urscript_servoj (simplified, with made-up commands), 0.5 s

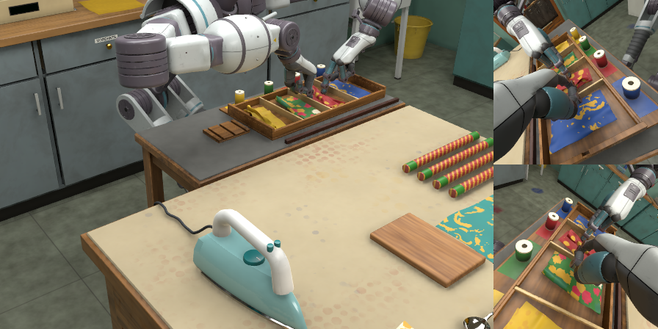R joints -32 116 73 144 93 -54 10, 465 -109 30, -5 -10 -99, 35 93 -11, 0, tips 44 96 117, 40 135 150, 7 49 80. L joints 134 54 -93 124 118 -66 -46, 540 92 30, 2 8 -100, 36 93 9, 0, tips 45 -96 117, 40 -136 150, 7 -50 80. Torso joints 274. Base. Camera 1220 -1619 808, -45 73 -51, 85 52 0
right: servoj([-0.5513, 2.0313, 1.2805, 2.5053, 1.6303, -0.9390, 0.1825])
right: rq_move(255)
right: set_thumb([0.044, 0.096, 0.117])
right: set_index([0.040, 0.135, 0.150])
right: set_middle([0.007, 0.049, 0.080])
left: servoj([2.3390, 0.9371, -1.6315, 2.1580, 2.0576, -1.1591, -0.7987])
left: rq_move(255)
left: set_thumb([0.045, -0.096, 0.117])
left: set_index([0.040, -0.136, 0.150])
left: set_middle([0.007, -0.050, 0.080])
set_torso([0.274])
set_base([0.000, 0.000, 0.0000])

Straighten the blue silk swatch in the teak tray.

right: servoj([-0.5264, 2.0543, 1.3102, 2.4779, 1.6907, -0.9817, 0.1714])
right: rq_move(254)
right: set_index([0.040, 0.136, 0.149])
left: servoj([2.3628, 0.9395, -1.6217, 2.1511, 2.0857, -1.1778, -0.7995])
left: set_thumb([0.045, -0.096, 0.118])
set_base([0.000, 0.000, 0.0002])
